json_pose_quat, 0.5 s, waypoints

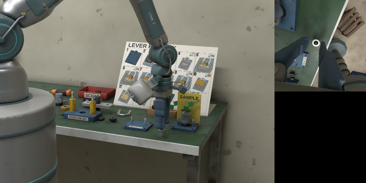R 478 -278 46, 0 1 -100, -98 -20 0, 35. Base. Camera -743 -943 518, 82 51 -25, 53 -85 1
{"arm": {"position": [0.478, -0.278, 0.046], "rotation": [0.002, -0.775, 0.632, 0.001], "gripper": 0.035}, "base": [0.000, 0.000, 0.000]}

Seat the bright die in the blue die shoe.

{"arm": {"position": [0.480, -0.276, 0.024]}}
